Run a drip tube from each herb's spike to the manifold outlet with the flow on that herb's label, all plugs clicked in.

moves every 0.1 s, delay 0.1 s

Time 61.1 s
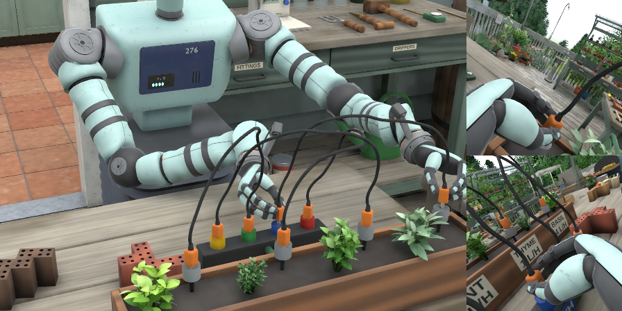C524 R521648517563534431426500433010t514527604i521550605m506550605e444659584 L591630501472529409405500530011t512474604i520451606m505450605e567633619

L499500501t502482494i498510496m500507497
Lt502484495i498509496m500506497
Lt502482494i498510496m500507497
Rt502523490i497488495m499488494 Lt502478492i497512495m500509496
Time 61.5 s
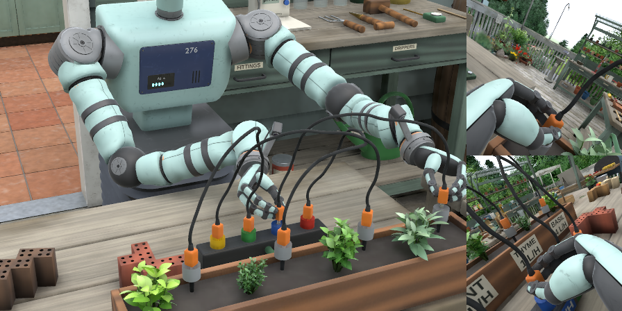C524 R521648517563534431426500433010t514527604i521550605m506550605e444659584 L591631501472529409405500530011t513474604i521451605m505450605e567634619

Rt504535481i496481492m498482490 L499499501498500499500t504466482i496519491m499516491
Rt506541473i495477488m498478487 L499500502495500498500t506457473i494524488m498520488
R500501500t506541473i496476488 L498502501495500498500i496525487
R500504501t506541473i496475487m498477486 L498504501t506458473m497520488
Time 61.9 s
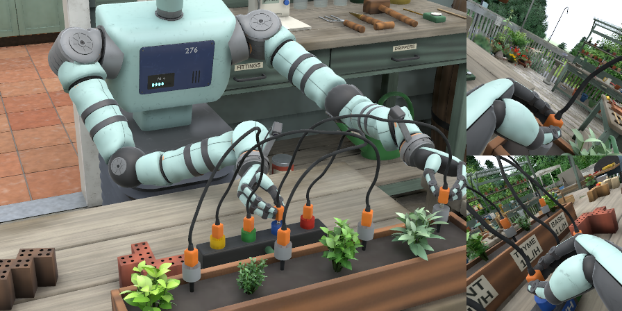C524 R521648517563534431426500433009t514528604i519550605m506550605e444659584 L591631501472526408405502530009t513473604i518451605m507451605e566635620

R501506501 L499505500500500500500
R502508500 L499508499
R503508500 L498510499
R503510500 L498512498
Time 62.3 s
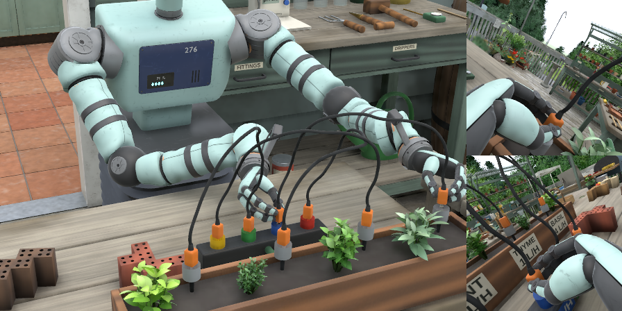C524 R521650517563534430426499433009t514528604i521550605m505550605e444659584 L590631501472524407405504530009t514472604i520451606m506451605e565636620

R504511499t506541472i494476488m499477487 L498513497m498522486
R504513499 L498515497
R505514498 L499517496
R505513498 L499518496
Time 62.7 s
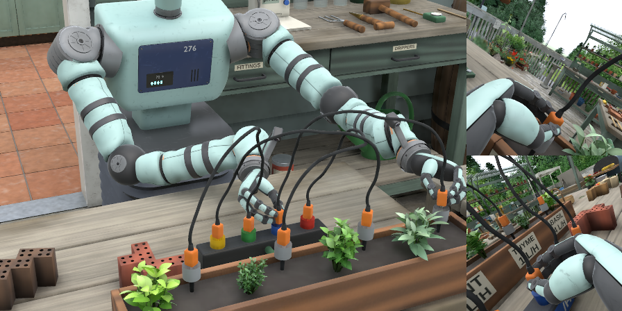C524 R521652518563533430426499433009t516529604i522551606m505551606e444659584 L590633502472523407405505529009t515471604i521449606m506449605e564637619

L499517496
hold
hold
hold
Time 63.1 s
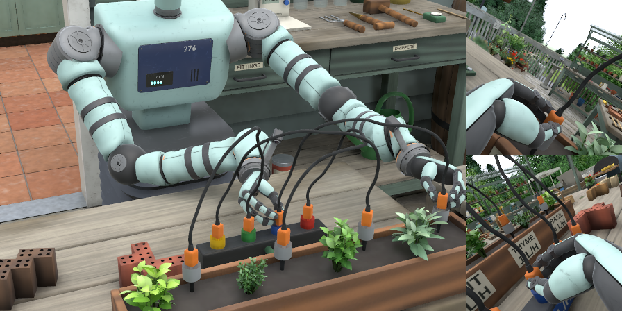C524 R521652518563533429426498433009t517530603i522551606m506551606e444659584 L590634502472523407405505529009t516470603i521449606m505449605e564637619

R504511498t502536478i494478490m498479488 L499513496t503465478i495524489m498520489
R503510498t500517494i497490497m499491496 L499511497t501484494i498510497m499509497
R503508499502499500500t500499500i501500500m499500500 L499508498501500501500t500501500i500500499m499500500
R501505500501500500500i501501500m499500500 L500505499i500499500m499500500
